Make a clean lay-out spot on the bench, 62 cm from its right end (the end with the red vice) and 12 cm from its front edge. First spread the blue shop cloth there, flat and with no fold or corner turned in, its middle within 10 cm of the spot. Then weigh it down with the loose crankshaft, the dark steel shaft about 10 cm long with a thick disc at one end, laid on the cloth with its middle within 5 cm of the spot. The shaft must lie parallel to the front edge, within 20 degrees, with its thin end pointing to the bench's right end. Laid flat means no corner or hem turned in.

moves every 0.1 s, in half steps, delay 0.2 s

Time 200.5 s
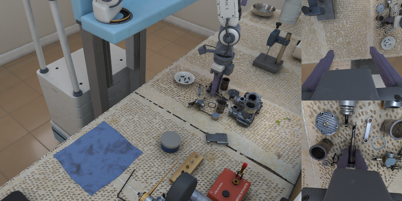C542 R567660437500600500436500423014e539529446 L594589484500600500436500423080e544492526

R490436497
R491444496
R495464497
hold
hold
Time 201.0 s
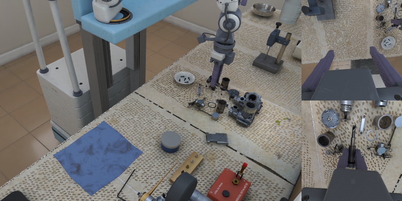C542 R565648437500600500436500423014e532519447 L593589484500600500436500423080e544492526

hold
R484488488
R466474474500502500500
R440462455500514500500
R419460442502526501500
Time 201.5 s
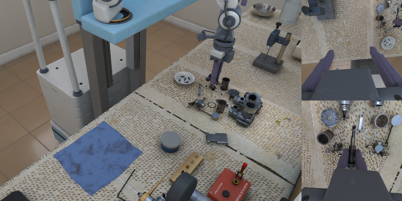C542 R562646435500600500436500423014e529517446 L594589484500600500436500423080e544492526

R406468433502538501500
R400478428500542500500
R400488428499546502500
R401496429499546502500
R405500430499546502500
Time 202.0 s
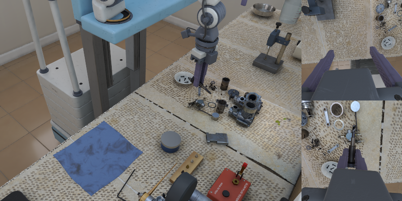C542 R542639421501600501418501443014e515509437 L594589484500600500436500423080e544492526

R409502432499546502500
R410502433499546502500
R410502435499546502500
R410502435500546500500
R411502436500546500500
